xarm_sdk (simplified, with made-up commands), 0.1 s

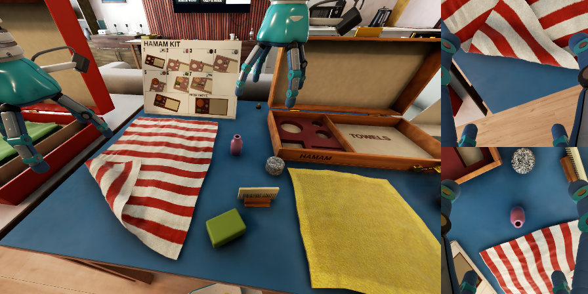R 438 -198 215, 0 0 -100, -2 100 0, 126, tips 0 -70 123, 70 0 124, 0 70 124, -70 0 124. L 433 207 160, 0 0 -100, 0 -100 0, 126, tips 0 70 123, 70 0 123, 0 -70 123, -70 0 123. Base. Head -14 42. Camera 158 -20 328, 72 -18 -67, -24 -97 0
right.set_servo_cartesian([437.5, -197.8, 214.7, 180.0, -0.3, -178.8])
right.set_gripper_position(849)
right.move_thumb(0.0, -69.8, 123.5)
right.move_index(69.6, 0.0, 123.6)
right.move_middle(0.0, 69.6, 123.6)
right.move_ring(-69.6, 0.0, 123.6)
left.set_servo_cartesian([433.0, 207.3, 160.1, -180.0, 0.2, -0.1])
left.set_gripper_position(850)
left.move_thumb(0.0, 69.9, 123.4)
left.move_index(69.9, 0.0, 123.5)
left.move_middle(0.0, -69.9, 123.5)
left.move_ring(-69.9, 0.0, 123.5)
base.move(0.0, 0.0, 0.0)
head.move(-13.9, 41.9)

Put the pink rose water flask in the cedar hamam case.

right.set_servo_cartesian([439.9, -195.1, 208.2, 180.0, -0.3, -177.3])
right.set_gripper_position(709)
right.move_thumb(0.0, -58.4, 123.0)
right.move_index(58.7, 0.0, 123.0)
right.move_middle(0.0, 58.7, 123.0)
right.move_ring(-58.7, 0.0, 123.0)
left.set_servo_cartesian([430.2, 209.4, 160.5, -180.0, 0.3, 0.6])
left.set_gripper_position(705)
left.move_thumb(0.0, 58.5, 123.4)
left.move_index(58.0, 0.0, 123.5)
left.move_middle(0.0, -57.9, 123.5)
left.move_ring(-58.0, 0.0, 123.5)
